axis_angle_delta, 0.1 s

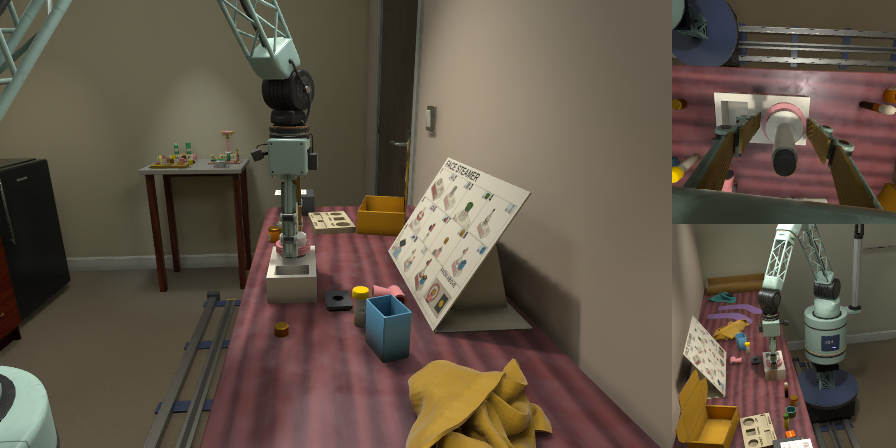R 566 -416 94, 0 0 -100, 99 -10 0, 92. Base. Camera -388 -441 423, 95 -8 -29, -8 -100 0

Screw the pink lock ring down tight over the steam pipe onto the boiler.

position: 0.0 0.0 0.0; rotation: 0.00 0.00 1.00 20.5
